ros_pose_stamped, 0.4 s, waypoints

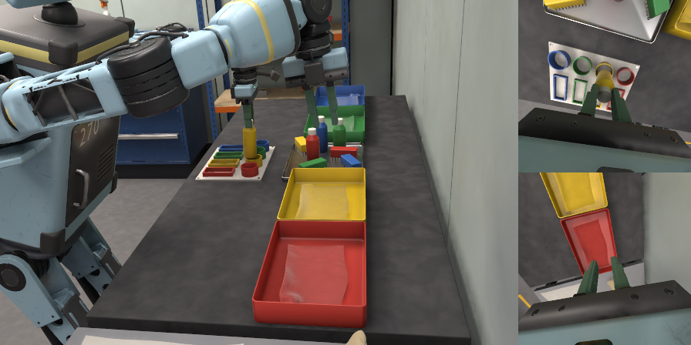R 605 -116 319, 13 -1 -99, 99 -4 13, 24. L 368 409 149, 0 1 -100, -3 -100 -1, 23. Base. Camera 632 -1043 618, -16 91 -39, 99 13 -8
right_pose: {position: {x: 0.6049, y: -0.1159, z: 0.3195}, orientation: {x: 0.719, y: 0.692, z: 0.044, w: 0.049}}
right_gripper: {position: 0.0239}
left_pose: {position: {x: 0.3677, y: 0.4092, z: 0.1495}, orientation: {x: -1.000, y: 0.015, z: 0.002, w: 0.006}}
left_gripper: {position: 0.0233}
base: {forward: 0.0000, left: 0.0000, turn_left: 0.000}

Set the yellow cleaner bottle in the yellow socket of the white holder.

right_pose: {position: {x: 0.6048, y: -0.1159, z: 0.3190}, orientation: {x: 0.719, y: 0.692, z: 0.044, w: 0.051}}
left_pose: {position: {x: 0.3700, y: 0.4098, z: 0.1494}, orientation: {x: -1.000, y: 0.015, z: -0.009, w: 0.009}}
left_gripper: {position: 0.0177}
base: {forward: 0.0002, left: -0.0001, turn_left: 0.000}
